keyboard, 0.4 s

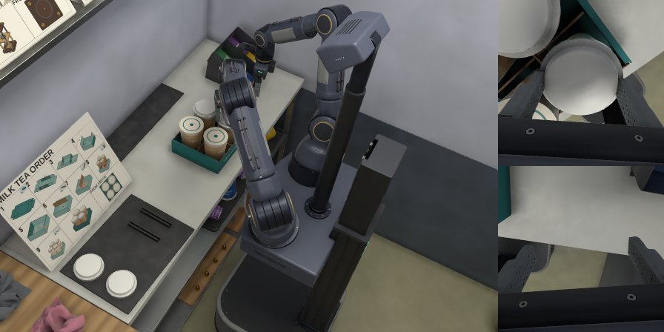R 165 1399 1551, 0 100 0, 23 0 97, 101. L 54 1421 1391, 0 100 1, 96 0 28, 78. Base. Camera 1564, 7 77 63, 100 -9 0

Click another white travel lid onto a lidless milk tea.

R> d1 s1 L> r1 z17
